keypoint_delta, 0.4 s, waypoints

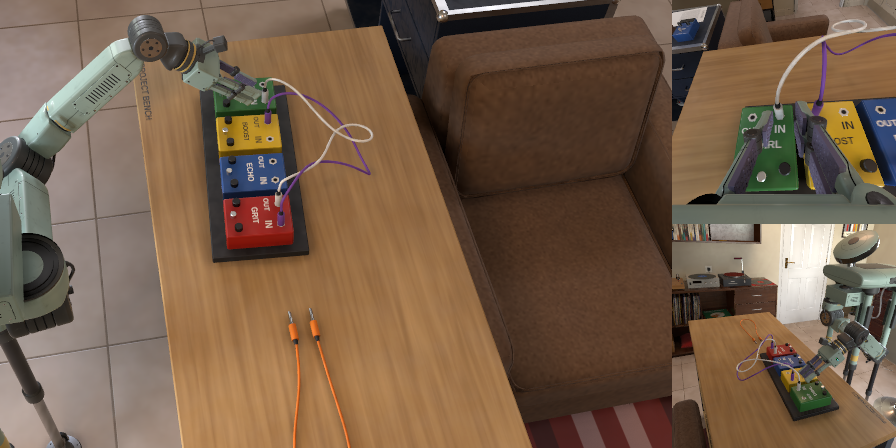R -95 1425 1365, 77 63 13, 10 7 -99, 28. Base. Camera 1540, 5 81 58, 100 -6 0

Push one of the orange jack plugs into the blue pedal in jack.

R531423373473522514447550521 B500500500
